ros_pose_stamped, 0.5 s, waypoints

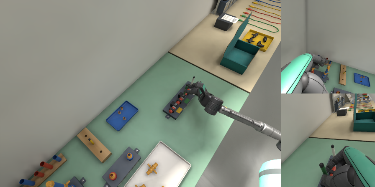R 345 -601 119, 70 -20 -69, -28 -96 0, 0, tips 15 37 124, 16 57 126, 7 45 63, -10 42 56, -22 41 51. L 543 109 499, -6 -73 -68, -97 -12 22, 96, tips 15 12 123, 21 -106 124, 4 -106 125, -13 -107 122, -28 -104 102. Base. Camera 367 -41 832, 23 -52 -82, -93 -36 -4
right_pose: {position: {x: 0.3453, y: -0.6008, z: 0.1187}, orientation: {x: 0.909, y: -0.130, z: 0.391, w: 0.056}}
right_gripper: {position: 0.0000}
right_thumb: {thumb_x: 0.0150, thumb_y: 0.0367, thumb_z: 0.1245}
right_index: {index_x: 0.0159, index_y: 0.0565, index_z: 0.1258}
right_middle: {middle_x: 0.0067, middle_y: 0.0454, middle_z: 0.0633}
right_ring: {ring_x: -0.0099, ring_y: 0.0420, ring_z: 0.0560}
right_little: {little_x: -0.0219, little_y: 0.0414, little_z: 0.0510}
left_pose: {position: {x: 0.5431, y: 0.1085, z: 0.4986}, orientation: {x: 0.715, y: -0.573, z: 0.225, w: 0.332}}
left_gripper: {position: 0.0960}
left_thumb: {thumb_x: 0.0150, thumb_y: 0.0120, thumb_z: 0.1231}
left_index: {index_x: 0.0211, index_y: -0.1056, index_z: 0.1242}
left_middle: {middle_x: 0.0040, middle_y: -0.1062, middle_z: 0.1253}
left_ring: {ring_x: -0.0126, ring_y: -0.1069, ring_z: 0.1215}
left_little: {little_x: -0.0282, little_y: -0.1044, little_z: 0.1022}
base: {forward: 0.0000, left: 0.0000, turn_left: 0.000}

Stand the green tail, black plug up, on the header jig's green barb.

right_pose: {position: {x: 0.3484, y: -0.6039, z: 0.1136}, orientation: {x: 0.909, y: -0.130, z: 0.391, w: 0.055}}
right_thumb: {thumb_x: 0.0166, thumb_y: 0.0475, thumb_z: 0.1211}
right_index: {index_x: 0.0172, index_y: 0.0457, index_z: 0.1220}
right_middle: {middle_x: 0.0067, middle_y: 0.0453, middle_z: 0.0631}
right_ring: {ring_x: -0.0100, ring_y: 0.0418, ring_z: 0.0563}
right_little: {little_x: -0.0214, little_y: 0.0409, little_z: 0.0512}
left_pose: {position: {x: 0.5434, y: 0.1086, z: 0.4985}, orientation: {x: 0.715, y: -0.573, z: 0.226, w: 0.331}}
base: {forward: -0.0003, left: 0.0007, turn_left: 0.000}
